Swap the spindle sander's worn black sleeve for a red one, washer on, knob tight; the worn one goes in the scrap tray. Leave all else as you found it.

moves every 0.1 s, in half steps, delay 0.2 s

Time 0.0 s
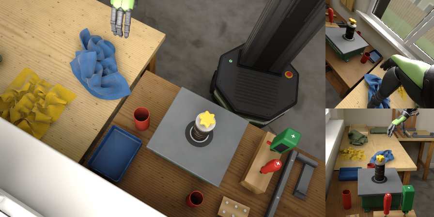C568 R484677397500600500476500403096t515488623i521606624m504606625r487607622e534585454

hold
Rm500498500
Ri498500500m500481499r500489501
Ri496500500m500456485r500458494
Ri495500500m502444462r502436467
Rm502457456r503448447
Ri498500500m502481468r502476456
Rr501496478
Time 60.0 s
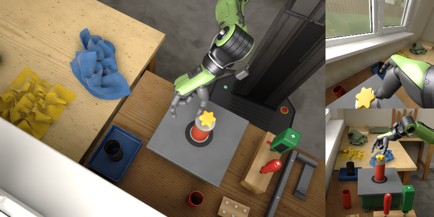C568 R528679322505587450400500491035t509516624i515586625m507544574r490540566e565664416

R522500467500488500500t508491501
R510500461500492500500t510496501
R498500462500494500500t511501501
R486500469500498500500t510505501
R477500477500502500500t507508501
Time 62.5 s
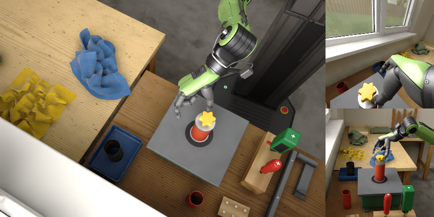C568 R531679321507587450401500487050t507500623i515586625m507544574r490540566e567665416

R502500464500494500500t507505501
R492500466t504508501
R480500473502500500500t503510500
R471500484506504502500t501510500
R464500494510504501500t499511500
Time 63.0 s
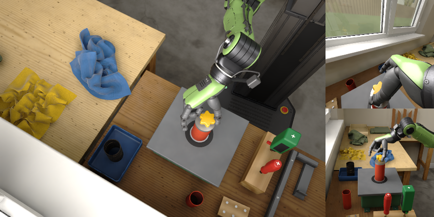C568 R534679313510587451402500479052t517498624i515586625m507544574r490540566e570668408

R464502508510506501500t496509500
R469502520510506501500t495508500
R478504529512506501500t494506500
R488504535512504501500
R500504536512500503500t493499500
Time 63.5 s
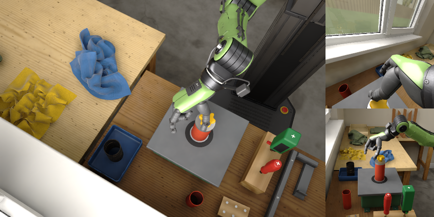C568 R526679311507590456401500484040t523510624i515586625m507544574r490540566e566665403

R510504533512498503500t494496500
R520504529512492501500t493493501
R529504518512486503500t493489501
R536502504512480503500t495486501
R539500490510478503500t500484500
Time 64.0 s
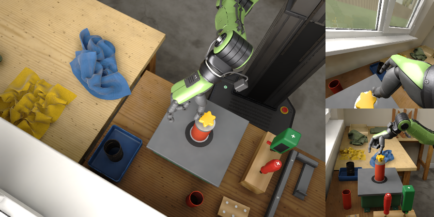C568 R526679319506594465401500484031t517520623i515586625m507544574r490540566e564665406

R537500476510476503500t504485500
R530500464510474503500t509487500
R517500457510474503500t511494501
R505500454510478503500t511499501
R492500458508482506500t507503501
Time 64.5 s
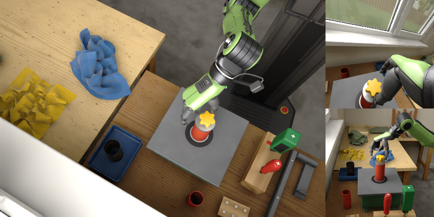C568 R535679316509597476407500464049t508501623i515586625m507544574r490540566e570667401

R482500467508486506500t504507501
R475500477508490506500t501510500
R467500490508496506500t498511500
R466500504510498505500t496511500
R469502516510500505500t495508500
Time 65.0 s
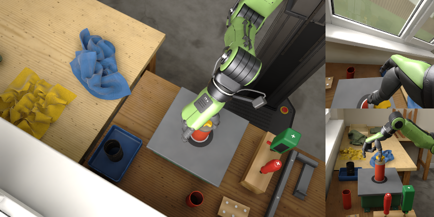C568 R533679307508599486414500450051t521499624i515586625m507544574r490540566e570665390

R478504527510498505500t493504500
R488504533510496505500
R502504534510492505500t494498500
R516504531508488506500t495495500
R528504526508486506500t496491500
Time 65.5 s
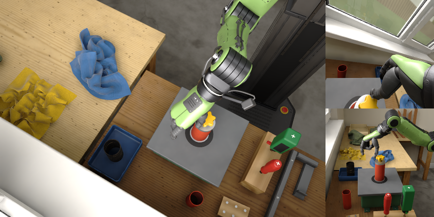C568 R526679310504600494414500449035t519515624i515586625m507544574r490540566e565663390

R537504520506484504500t499488501
R543502508504482502500t503486501
R544500495500482502500t506486501
R539500482500484500500t510489500
R530500470500484500500t512495501
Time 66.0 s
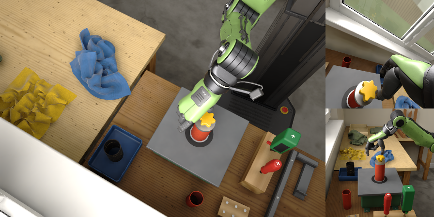C568 R531679316500600500422500438038t507512624i515586625m507544574r490540566e568665394

R518500465500488500500t512500501
R508498467498492500500t512505501
R498498472498496500500t511510501
R493502480t503510501
R493500488t500510501
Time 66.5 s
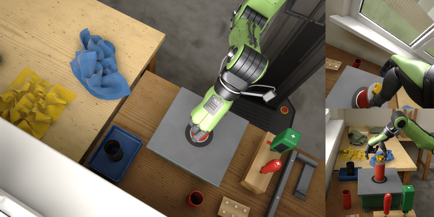C568 R538679310500600500431500428052t516498624i515586625m507544574r490540566e573667389

R496500496t497511500
Rt496509500
Rt495505500
R500502502t495503500
R506502504500498500500t494502500
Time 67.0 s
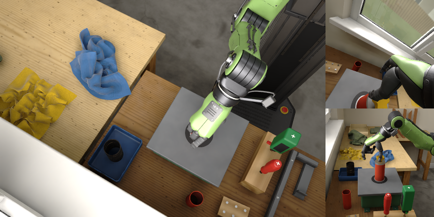C568 R537679306500600500431500427041t522509624i515586625m507544574r490540566e573666387

R514502505500494500500t494501500
R525502509502490500500t494500500
R533504510502486502500t494497500
R531502512504484504500t495495500
R523500515506482508500t497495499
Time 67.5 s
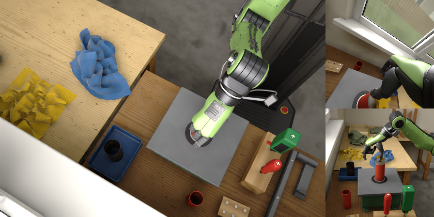C568 R539679307500600500434500425037t518513624i515586625m507544574r490540566e574667387

R513500513509478512500t500497500
R509502515509476514500t501498500
R507502518509474515500
R505500520509474517500
R499500520509474519500
